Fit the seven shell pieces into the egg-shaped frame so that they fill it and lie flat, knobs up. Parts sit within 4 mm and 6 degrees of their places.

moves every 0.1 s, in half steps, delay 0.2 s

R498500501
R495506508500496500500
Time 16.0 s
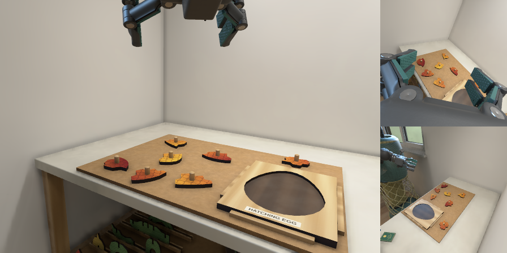C513 R497485341482542589597495522112e581434199

R487516517497492499500
R476532533495486499500
R462546549492478498500
R455556557490472499500
R455558560490470499500
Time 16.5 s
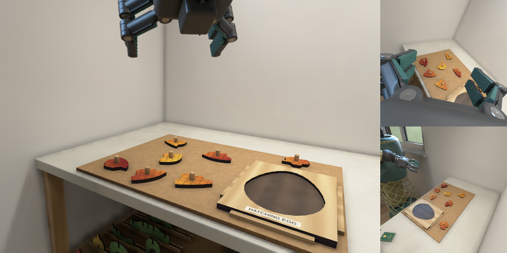C513 R493490346476544586595495530112e581432205

R453558558492470498500
R453558558491470496500
R455558560491472496500
R455558560492472495500
R455560557492472495500
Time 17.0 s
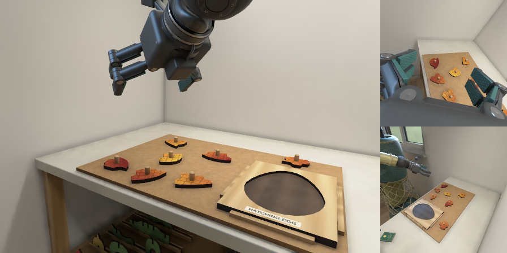C513 R481506362455552572584497555112e574424232

R456558559491472494500
R456558559491472494500
R453558558491472494500
R455558557494472494500
R458558558494472494500
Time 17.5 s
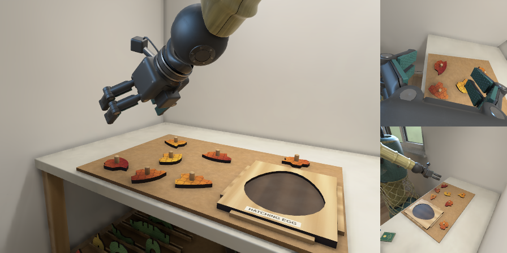C513 R469522379440560554566498575112e555414264

R460558554493474492500
R461554552495476491500
R471546536497482495500
R485534521499490498500
R495518508
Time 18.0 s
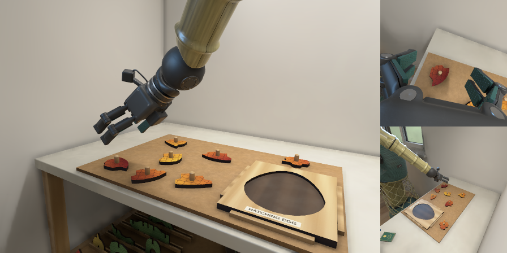C513 R458537393433566534545500589112e532415292

hold
hold
hold
hold
R500500500
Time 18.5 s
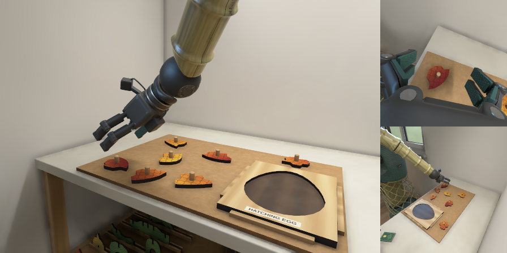C513 R457541395433567532543500590112e529419297

hold
hold
R494504501499500498460
R487510501499500498460
R484520500500500500460
R488530500500500500460
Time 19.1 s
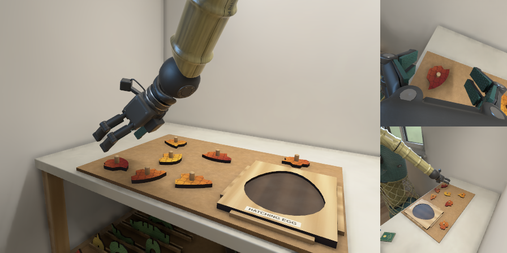C513 R456541395433567532543500590102e529419298

R496532500500500500471
R497528499500500500474
R499520498
R502512499
hold
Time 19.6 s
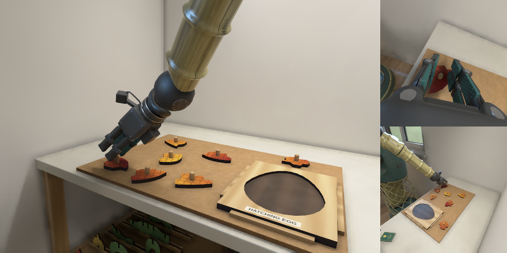C513 R454549395433567532543500590031e530424301

hold
R498500501500500500469
hold
R500500500
hold
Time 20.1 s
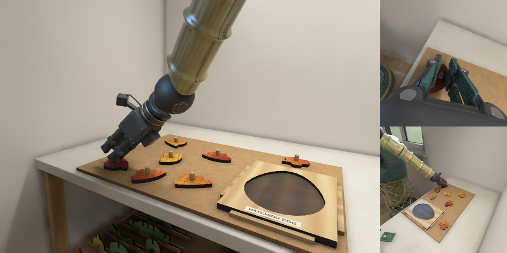C513 R454550395433567532543500590011e530425301

hold
hold
R502480499
R505462497499504498500
R520454490497516495500
R535458481496528493500
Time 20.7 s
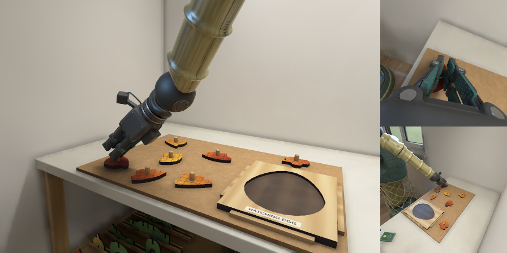C513 R455547395433567532543500590011e530424301

R545468478495534491500
R547480477495536491500
R545488478493536492500
R548492478493536492500
R549492477494536494500
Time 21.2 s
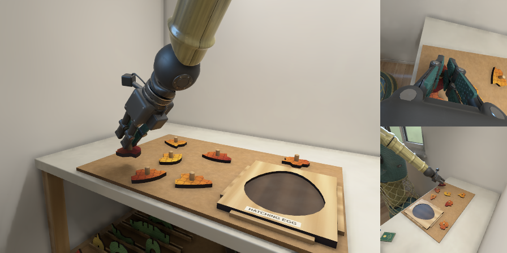C513 R465539390448572546566500575011e530411290

R547494477495536496500
R547494477493536497500
R547496477493536497500
R547494477495538496500
R548496476496538498500e522496470
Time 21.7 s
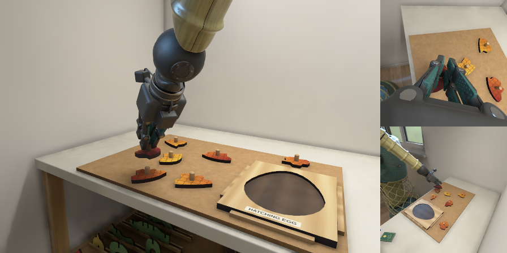C513 R478537384469577556587501549011e534405280

R551498476496538498500e523498472
R548498476496536498500
R547498477497536499500
R547498477497538499500
R549498477497538499500
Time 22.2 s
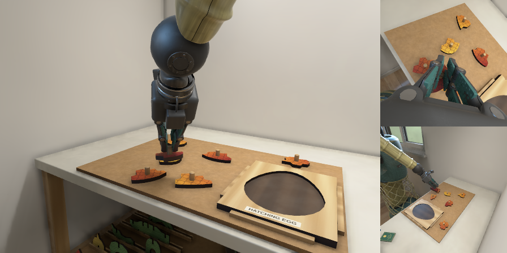C513 R491536377490579560599500516011e542405272

R548498476497538499500
R548498476500538500500
R548498476502538499500
R548500476502536499500
R548500476502536499500e504498491
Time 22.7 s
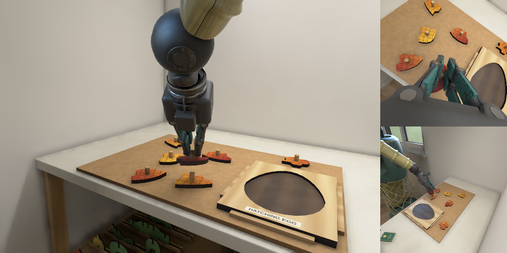C513 R505536371511580559598500480011e548407266

R548498476502538499500e499496494
R546498475502538496500
R546500475502538496500
R548500476502538496500
R548500476502536496500
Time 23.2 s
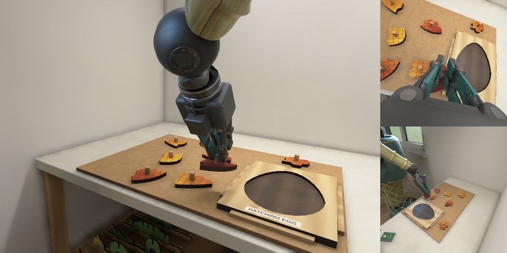C513 R518536364532578553586500448011e550407263

R548502476504536495500
R548504476506538494500
R546504475506538494500
R546504475503536493500
R546506475502536492500
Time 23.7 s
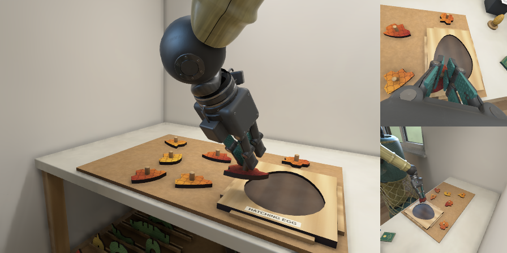C513 R531536357551575542563501422011e551408263

R546508475504538491500
R547514477504536491500
R542526477502532492500
R535534481502528492500e492520540
R520536490501518495500
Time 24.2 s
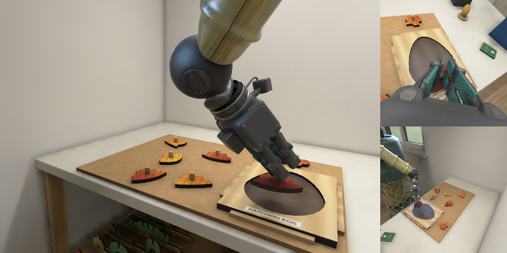C513 R544539350568570525534500406011e550410267

R505530497
R499518498
hold
hold
hold
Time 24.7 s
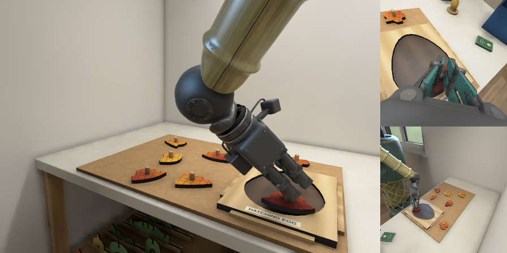C513 R548546348572567518524500403011e549415274

hold
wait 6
R496496500
R491494501
R491492501
R491494501499500498500
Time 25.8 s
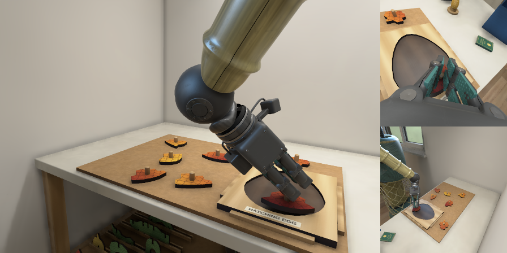C513 R547546348572567518524500403011e549415274

R494498501
R496502500
R498504501
R500506500
R500506500
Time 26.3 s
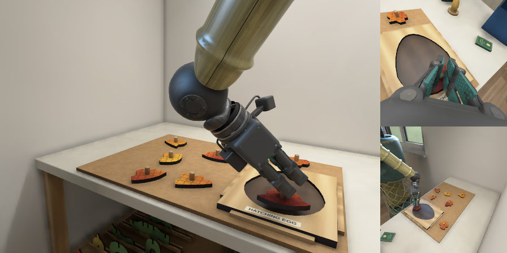C513 R546545348572567517524500403011e548414275

R497504499
R497504499
R499506498
R499506498
R498504497
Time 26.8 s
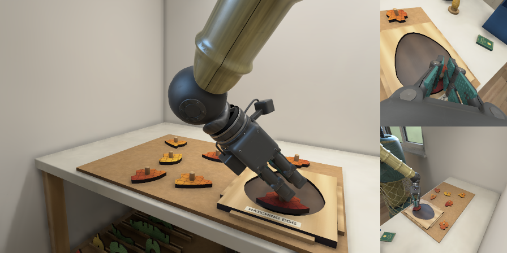C513 R545547348572567518524500403011e548415276

R498502497
R498504497
R497506499
hold
R500500500
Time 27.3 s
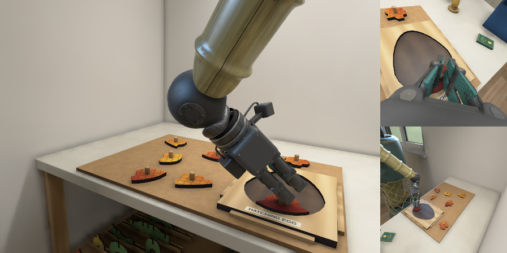C513 R545548348572567518524500403011e548416277

hold
hold
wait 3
R498500501500500500521
hold
hold
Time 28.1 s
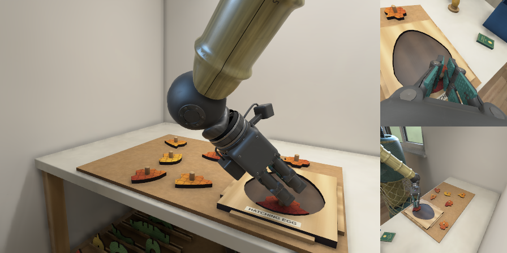C513 R545548348572567518524500403011e548416277

R500498500
hold
hold
hold
R498482501
R490462503500498500500
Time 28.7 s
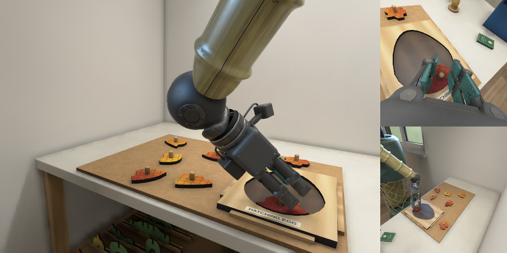C513 R545548348572567518524500403032e548416277

R464450514500488500500
R438450528500478500500
R420464541500472500500
R413480545501468502540
R411490542501466502540
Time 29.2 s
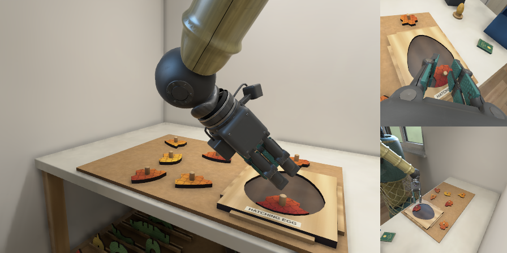C513 R538539351570567524532500405032e545410274

R411494542501466502540
R409496543500466500533
R407498544500466500500e466496530
R409498543499466503500e467496527
R411498542499466503500
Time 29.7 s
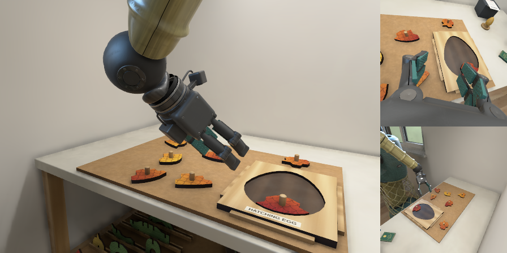C513 R514536362560567544559500419079e536407281

R409500543501466502500
R411502542501466502500
R417504541500468500500
R427506534500472500500
R447510525501480502500
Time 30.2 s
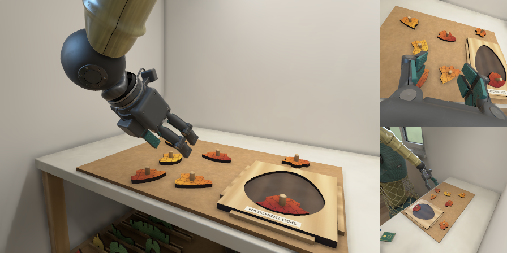C513 R490536374543568559581500441079e528408289

R472514515499488503500
R490510506
hold
hold
hold
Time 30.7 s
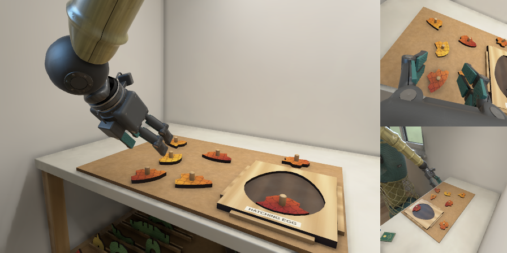C513 R478538380533569565589500454079e525410294

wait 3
R500508500500500500483e494502506
R500518500500500500472
R498532501
R498540501502500499477
R500538500
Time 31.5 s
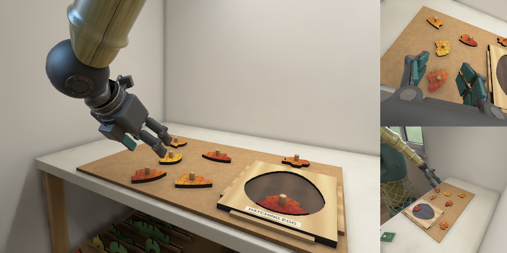C513 R478540380533569565589501454063e525411295

R500532500500498500491
R500522500
R500514500500500500500
hold
hold
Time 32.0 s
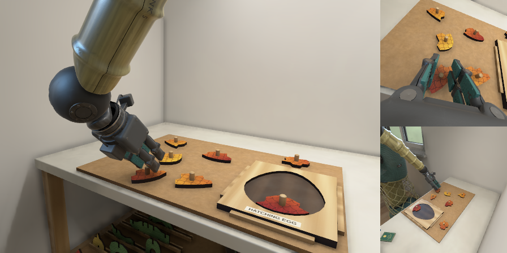C513 R478549380533568565589500455032e526419300

R499500498500500500468
hold
hold
hold
hold
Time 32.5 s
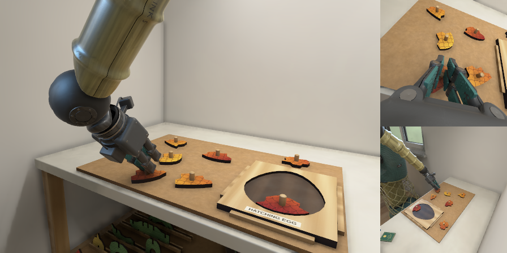C513 R478550380533568565589500455011e525419301

hold
R500480500
R506460499
R531444489500496500500e519452446
R560440480500494500500
R586450472500492500500
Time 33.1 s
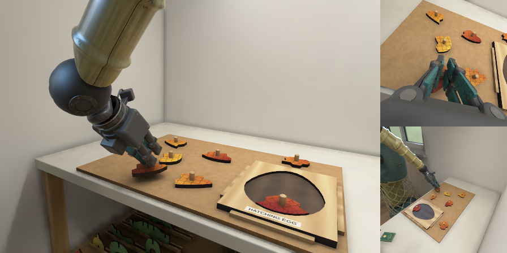C513 R479544379533568565589500455010e526416298

R597470467500490500500
R601482467500488500500
R601488467500490500500e574498406
R600490465500490500500e567500406
R600494465500490500500e563504403
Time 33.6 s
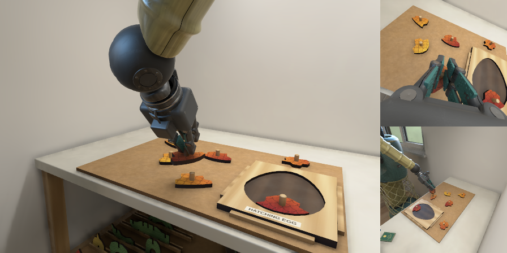C513 R503535372526568568593501464010e544409274

R603496466500490500500
R603496466499490498500
R601498467499490498500
R601500467500490500500e541514410
R601506467500490500500e537516415
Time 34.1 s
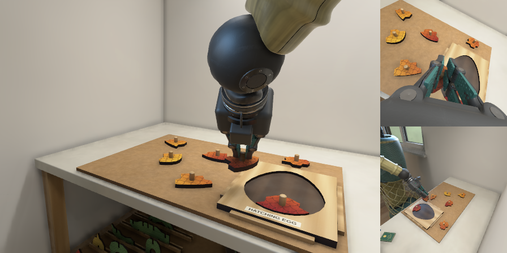C513 R531533362519568571596500473010e561411248

R600512468500490500500e533520424
R583528471500490500500e534534444
R564542478499494498500
R537544487499498498500
R512532497
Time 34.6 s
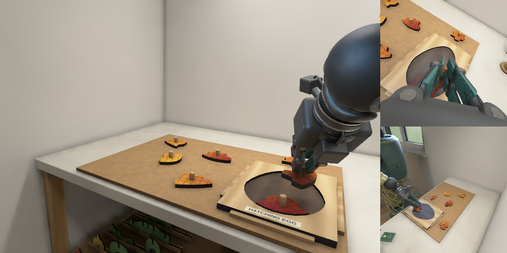C513 R556538354512568572598501483010e571417227

R500516500
hold
hold
hold
R498500501500498500500
hold
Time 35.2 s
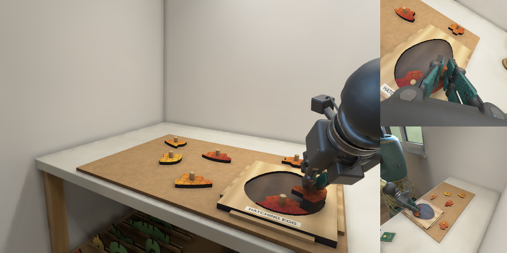C513 R559544353512568572599500483010e575424225

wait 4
R499500498
R497506499
R497508499
R498508501
R500506500
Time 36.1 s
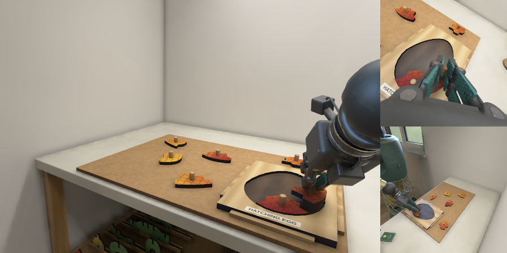C513 R559544353512568572599500484010e576424225

R500504500
R498502501
hold
R496500500
R496500500
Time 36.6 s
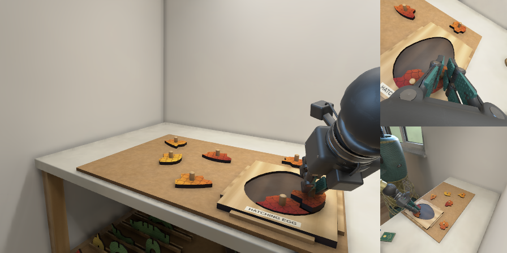C513 R559546353512568572599500484010e577426225

hold
R498502501
R500504500500502500500
R499504498500504500500
R498504497500506500500
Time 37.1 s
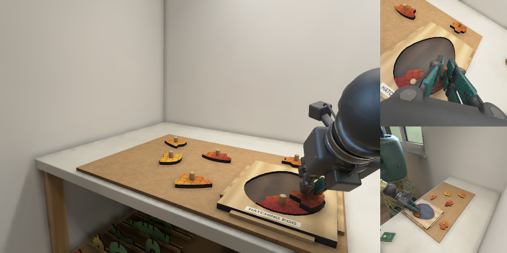C513 R558546353512568572599500484010e577426226

R498504497500506500500
R498504497500506500500
R499504498
R499504498
hold
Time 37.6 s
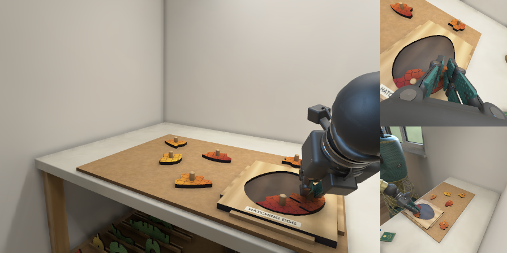C513 R558548352515568572598500479010e577428226

hold
R500500500500500500521
hold
hold
hold
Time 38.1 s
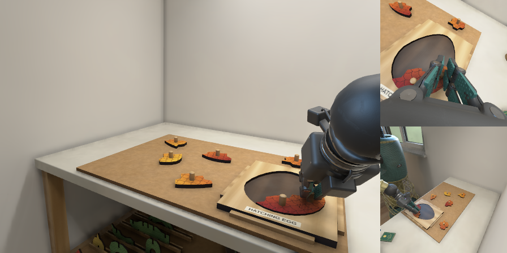C513 R558548352515568572598500479014e578428226

hold
hold
R498480501
R501460509500498500500
R508448537500492500500
R519448566500486500500
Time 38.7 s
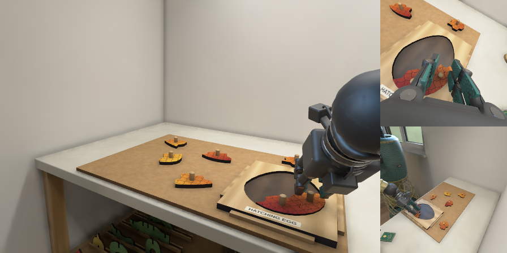C513 R559546352515568572598501479031e577427226

R527464587500480500500
R530480596502476499540
R531490598502472499540
R529496595502470499540
R527498591502468499519
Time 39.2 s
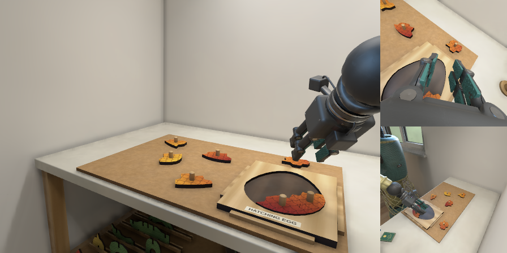C513 R565536372503568573600501495048e570418237

R527500587502466499500
R526500582502464499500e502548564
R524504579503464501500
R522506571501468502500
R520508560502472499500
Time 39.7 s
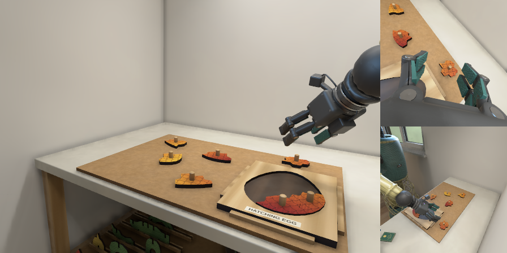C513 R572536396480567571596500527079e567425257

R510510540502480499500
R505512520503488501500
R502508508
hold
hold
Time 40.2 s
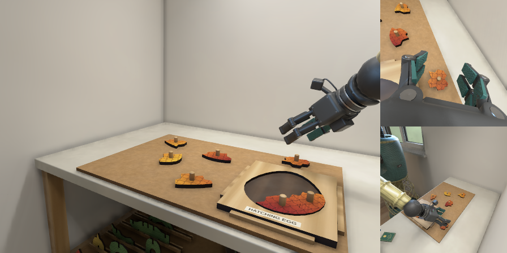C513 R576538408466567566589500546079e567438270

hold
hold
hold
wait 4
R498498501
hold
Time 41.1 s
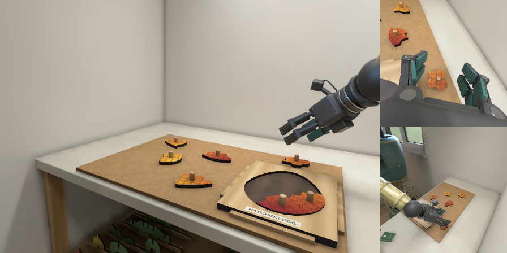C513 R576538408466566567589500545079e567439270

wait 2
R497508499499500498483
R497516499499500498472
R497528499
R500536500500500500462
R500538500
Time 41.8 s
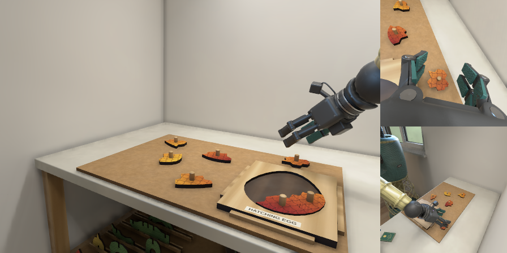C513 R575541408466567566589500545079e567439271

R500530500500500500460
R499520498500500500466
R499512498
hold
hold
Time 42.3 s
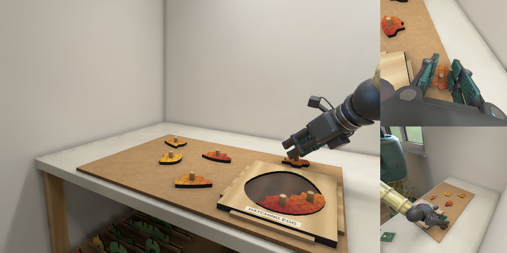C513 R575549408466567566589500546032e568445272

R498498501500500500468
hold
hold
hold
hold
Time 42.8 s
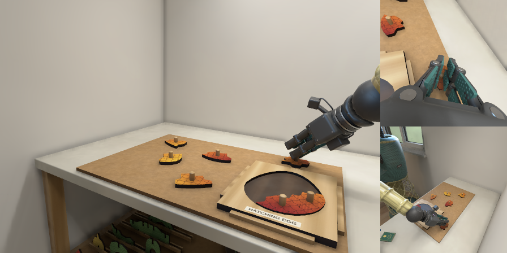C513 R575549408466567566589500546011e568445273

hold
R499480498500502500500
R499462498500504500500
R493450492500516500500
R489454486500528500500
R490462483499534498500
R490476480499534498500
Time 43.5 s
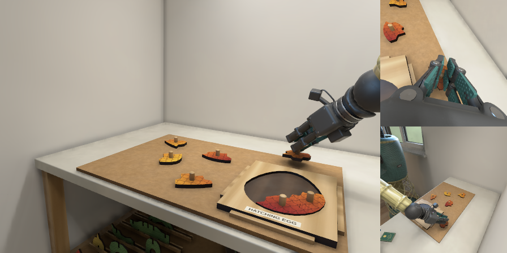C513 R575543407470567568591500541011e567439270

R489486481500536500500
R489490481500536500500
R489488481498536501500
R486490480498536501500
R488492479500536500500
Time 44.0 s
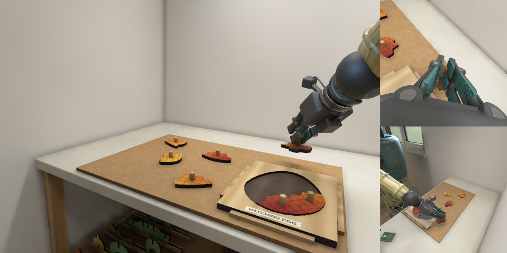C513 R573537402493567574600500509011e563426265

R489494478499536498500
R488496477500536500500e464464514
R485494479500536500500e464466517
R485494479499536498500e463468520
R486494476497536499500e458468523
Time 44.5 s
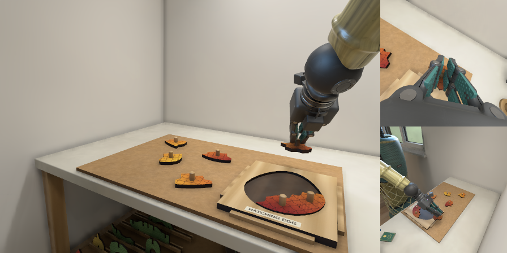C513 R570535396518567572597501475011e557416265

R487496475498536501500e456472524
R486496476500536500500e455474527
R485496474500536500500
R485496474500538500500
R483498473500538500500
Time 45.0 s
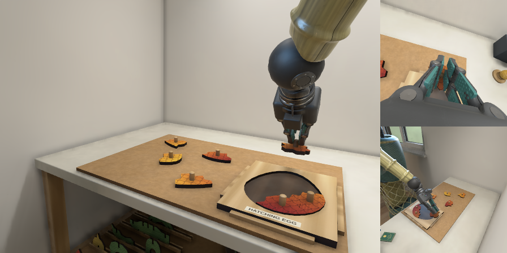C513 R566533390541567562584501445011e547409270

R483498473499536498500
R482500471497536499500
R481500469498536501500e454486532
R479500468500536500500
R478500467500536500500
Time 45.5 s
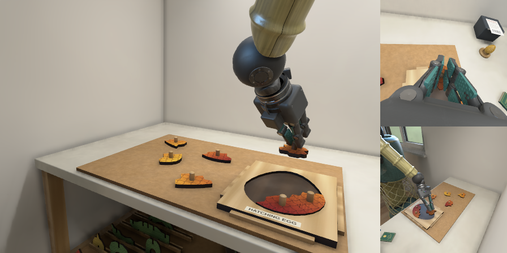C513 R562533382559567545560500420011e536404277

R479500466500536500500
R478502464498538501500
R476506461498538501500
R473514460500536500500
R476530463500530500500
